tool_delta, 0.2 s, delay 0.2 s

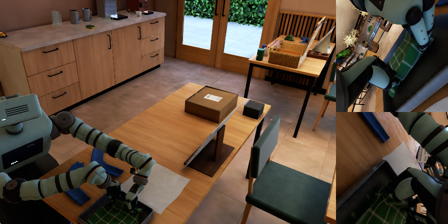R -213 931 834, 7 97 -25, 61 16 78, 0, tips 12 29 104, 18 40 105, 3 40 106. L -127 931 775, 8 97 -25, 53 17 83, 0, tips 14 -27 104, 18 -39 104, 3 -38 105. Base. Camera 968, 1 50 87, 100 -2 0

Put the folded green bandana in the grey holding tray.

R502510506501499501500t506535481i495477485m502486491 L501510507501500500500t503464482i496523486m501510493 B500500500
